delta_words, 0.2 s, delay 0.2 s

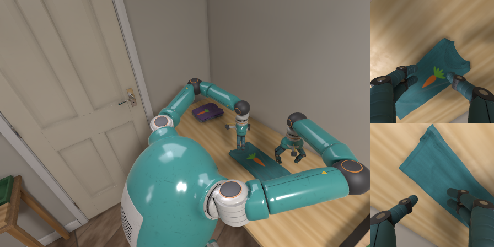R 405 747 646, 4 100 2, -97 3 25, 54, tips 0 -36 146, 12 35 147, -12 35 147. L 215 746 789, 3 100 5, 26 -5 96, 54, tips 0 36 146, 12 -35 147, -12 -35 146. Base. Camera 1654, -7 59 80, 99 12 0

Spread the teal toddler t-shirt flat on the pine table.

R right 5 down 15 away 35 cw 14 tipleft 1 open 1t500500500i500500500m500500500 L right 18 down 16 near 37 tipnear 1 ccw 13 open 1t500500500i500500500m500500500 B500500500
